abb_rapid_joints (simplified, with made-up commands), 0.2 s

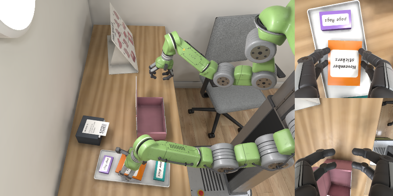R joints 24 -29 86 62 129 142 -76, 457 -344 123, 18 0 -98, -98 1 -18, 36, tips 18 -26 131, 18 26 130, -18 26 131, -18 -26 131. L joints -6 10 38 58 150 108 -138, 634 122 25, 29 -10 -95, -35 -94 0, 69, tips 18 43 147, 18 -41 147, -18 -48 147, -18 52 146. Torso joints 677. Base. Camera 611 474 976, -7 -61 -79, -100 6 5
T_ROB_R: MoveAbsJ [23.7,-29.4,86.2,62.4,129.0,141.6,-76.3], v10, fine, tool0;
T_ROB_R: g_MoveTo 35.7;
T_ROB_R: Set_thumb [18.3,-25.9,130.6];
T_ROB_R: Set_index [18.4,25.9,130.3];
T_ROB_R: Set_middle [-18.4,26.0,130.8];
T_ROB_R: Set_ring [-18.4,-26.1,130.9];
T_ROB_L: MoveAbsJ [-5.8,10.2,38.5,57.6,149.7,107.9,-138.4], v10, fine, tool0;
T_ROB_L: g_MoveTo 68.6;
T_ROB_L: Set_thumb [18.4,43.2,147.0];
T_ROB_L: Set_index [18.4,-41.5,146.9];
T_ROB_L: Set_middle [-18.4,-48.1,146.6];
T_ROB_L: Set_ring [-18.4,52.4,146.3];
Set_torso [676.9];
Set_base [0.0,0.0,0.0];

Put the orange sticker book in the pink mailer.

T_ROB_R: MoveAbsJ [23.7,-29.6,86.3,62.5,129.0,141.6,-76.4], v10, fine, tool0;
T_ROB_R: g_MoveTo 35.8;
T_ROB_R: Set_thumb [18.3,-26.2,130.6];
T_ROB_R: Set_index [18.4,26.1,130.4];
T_ROB_R: Set_middle [-18.4,25.4,130.8];
T_ROB_R: Set_ring [-18.4,-26.9,130.6];
T_ROB_L: MoveAbsJ [-5.8,9.5,42.7,58.6,146.7,114.3,-141.2], v150, fine, tool0;
T_ROB_L: g_MoveTo 53.7;
T_ROB_L: Set_thumb [18.4,40.7,146.5];
T_ROB_L: Set_index [18.4,-31.0,145.4];
T_ROB_L: Set_middle [-18.4,-34.7,146.1];
T_ROB_L: Set_ring [-18.4,36.4,146.8];
Set_base [0.0,0.1,0.0];
